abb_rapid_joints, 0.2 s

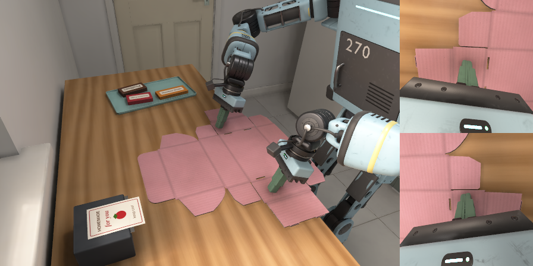R joints 80 37 -87 101 54 -71 57, 506 -151 878, 32 7 -94, 20 -98 -1, 0. L joints 78 40 -86 106 52 -73 58, 487 167 877, 32 -6 -95, -19 -98 0, 0. Torso joints 494. Base. Camera 853 572 1434, -28 -75 -60, -94 34 1
T_ROB_R: MoveAbsJ [79.9,37.1,-87.3,100.9,53.6,-71.0,56.8], vmax, fine, tool0;
T_ROB_R: g_MoveTo 0.0;
T_ROB_L: MoveAbsJ [77.8,40.4,-85.7,105.7,51.9,-73.2,58.4], vmax, fine, tool0;
T_ROB_L: g_MoveTo 0.0;
Set_torso [493.8];
Set_base [0.0,0.0,0.0];

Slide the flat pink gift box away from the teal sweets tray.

T_ROB_R: MoveAbsJ [79.9,43.5,-81.2,103.4,63.3,-67.6,55.1], vmax, fine, tool0;
T_ROB_R: g_MoveTo 40.0;
T_ROB_L: MoveAbsJ [78.2,40.1,-85.4,107.3,52.2,-74.9,59.6], vmax, fine, tool0;
T_ROB_L: g_MoveTo 40.0;
Set_base [0.0,-0.2,0.0];
